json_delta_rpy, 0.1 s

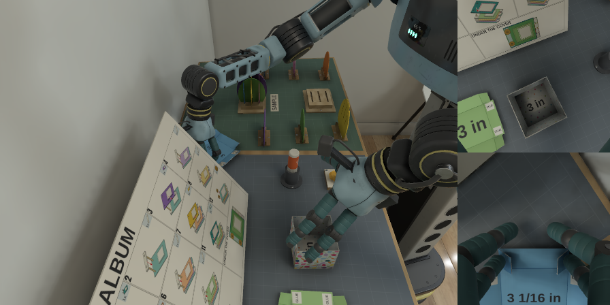R 618 -109 25, 21 15 -97, 58 -81 0, 26, tips 19 -22 131, 19 20 130, -19 39 131, -19 -38 131. L 439 200 173, 44 -37 -82, -65 -76 0, 112, tips 19 94 113, 19 -93 114, -19 -93 114, -19 93 114. Base. Camera 612 460 600, -10 -70 -71, -97 22 -8

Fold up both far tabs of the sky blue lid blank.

{"right": {"grip": 0.18, "middle": {"middle_x": 0.0, "middle_y": -1.2, "middle_z": 0.0}, "ring": {"ring_x": 0.0, "ring_y": 1.2, "ring_z": 0.0}}}
